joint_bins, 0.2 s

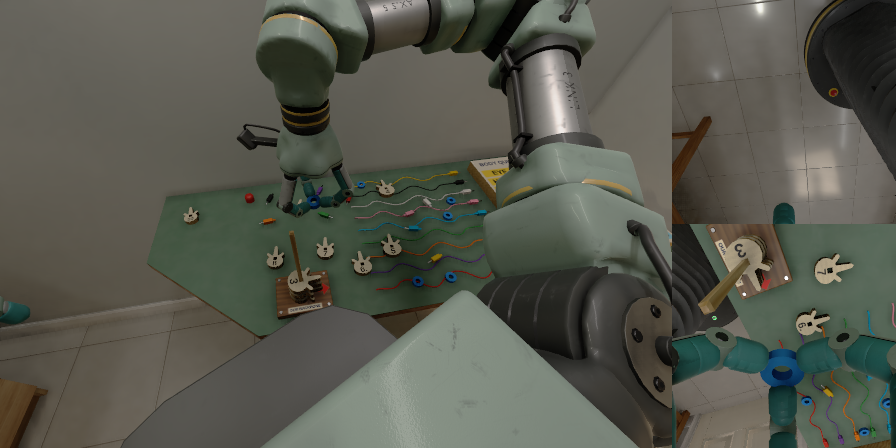R joints 117 46 -101 127 -103 104 -59, 375 -194 262, 0 0 -100, 27 -96 0, 20, tips 0 -19 132, 15 8 132, -16 8 132. L joints 125 54 -94 125 -101 120 -58, 348 240 340, 0 0 -100, 0 -100 0, 142, tips 0 82 147, 71 -41 147, -71 -41 147. Torso joints 327. Base. Head -34 50. Camera 88 -43 597, 53 -36 -77, -56 -83 0

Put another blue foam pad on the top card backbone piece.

127 110 138 128 134 127 148 9 128 128 128 128 128 128 128 128 128 128 128 128 128 128 128 128 255 128 128 128 128 128 128 128 128 128 128 128 128 128 128 128
